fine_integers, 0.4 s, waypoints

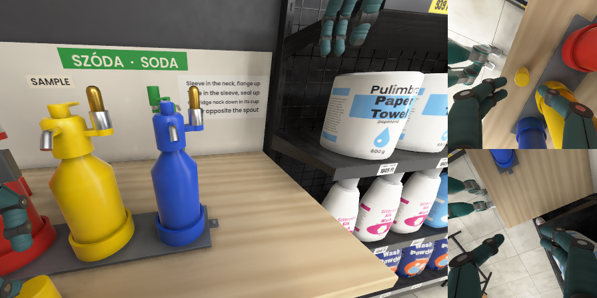R 497 -193 366, 0 1 -100, 98 -18 0, 59, tips 0 -39 145, 12 38 147, -12 37 147. L 326 248 108, -1 0 -100, 85 52 0, 50, tips 0 34 145, 12 -33 146, -12 -33 147. Base. Camera 201 -1 300, 93 -1 -37, -1 -100 0
49705,-19344,36613,-24068,-20024,-111,5929,0,-3881,14531,1151,3775,14677,-1151,3742,14660,32554,24841,10827,-15310,-27345,-5,5009,0,3443,14511,1152,-3290,14632,-1151,-3262,14653,0,0,0

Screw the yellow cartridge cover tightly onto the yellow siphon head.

49677,-19358,36616,-24066,-20020,-112,5970,0,-3878,14538,1152,3725,14659,-1152,3776,14663,32705,24747,6278,-15303,-27379,-23,5020,0,3453,14508,1151,-3341,14623,-1152,-3272,14647,-2,-14,3
